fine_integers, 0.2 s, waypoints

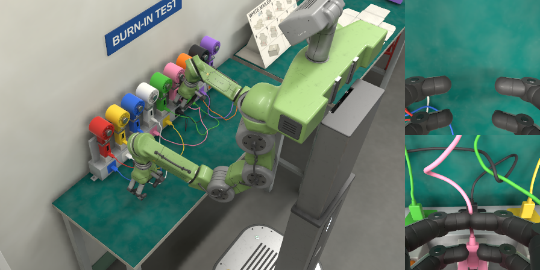R 619 -121 98, 24 0 -97, 0 100 0, 0, tips 19 -7 130, 18 5 129, -18 11 132, -18 -12 132. L 428 338 110, 0 0 -100, 0 100 0, 39, tips 19 27 130, 18 -27 131, -18 -27 131, -18 27 131. Base. Camera -344 1065 1531, 40 -55 -73, -79 -61 3
61921,-12146,9758,-48,28993,21,0,1879,-704,13019,1842,490,12898,-1842,1142,13236,-1842,-1186,13228,42774,33800,10995,-23,31395,-57,3864,1875,2736,13040,1842,-2728,13064,-1842,-2702,13067,-1842,2745,13058,0,0,0

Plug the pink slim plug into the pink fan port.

62292,-12189,10284,-62,28973,5,0,1867,1369,11223,1842,-2405,10265,-1842,-2546,9900,-1842,2512,9818,42833,33792,10965,-20,31406,-64,3887,1873,2798,13101,1842,-2790,13068,-1842,-2688,13070,-1842,2751,13071,21,-2,-1
